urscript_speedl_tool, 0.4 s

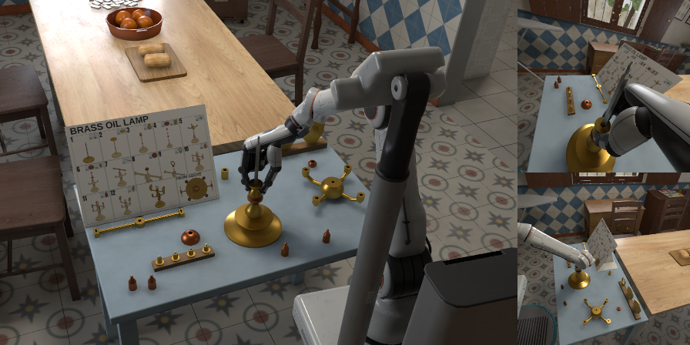R 47 1064 1301, -9 94 -33, -97 -1 25, 9, tips 22 45 176, 22 86 178, 9 64 89, -14 61 79, -31 60 72. Camera 1975, 3 62 79, 100 -5 0

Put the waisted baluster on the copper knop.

speedl(in_tool([-0.002, 0.000, 0.000, 0.00, 0.00, 0.00]), a=5)
rq_move(240)
set_thumb([-0.005, -0.034, 0.008])
set_index([-0.005, 0.038, 0.010])
set_middle([0.000, 0.000, 0.000])
set_ring([0.000, 0.000, 0.000])
set_little([0.000, 0.000, 0.000])
